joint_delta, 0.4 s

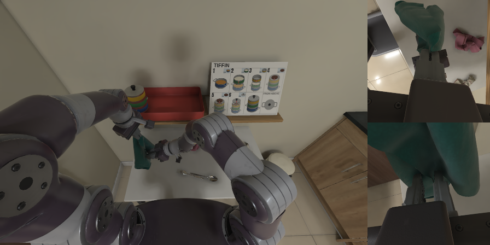R joints -32 20 52 85 110 46 -154, 376 181 301, 7 83 -55, 100 -9 -1, 17. L joints 1 1 -13 133 0 47 64, 360 194 494, 21 0 -98, 88 -42 19, 2. Torso joints 826. Base. Head 0 48. Camera 20 1 950, 67 0 -74, 0 -100 0

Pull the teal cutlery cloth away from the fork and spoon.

R505513491489487499511483 L500500500500500500501498 B500500500
